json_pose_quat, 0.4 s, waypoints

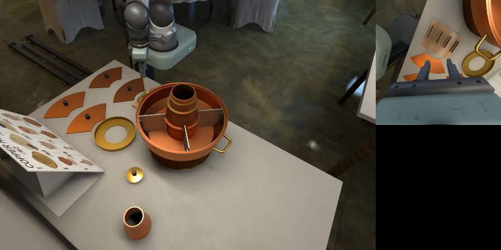R 177 -292 869, 0 0 -100, 58 -81 0, 42. Base. Camera 709 -803 1456, -31 53 -79, 82 57 6
{"arm": {"position": [0.177, -0.292, 0.869], "rotation": [0.001, 0.952, 0.306, 0.002], "gripper": 0.042}, "base": [0.000, 0.000, 0.000]}

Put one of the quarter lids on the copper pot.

{"arm": {"position": [0.072, -0.297, 0.755], "rotation": [0.000, 0.959, 0.283, 0.000]}}
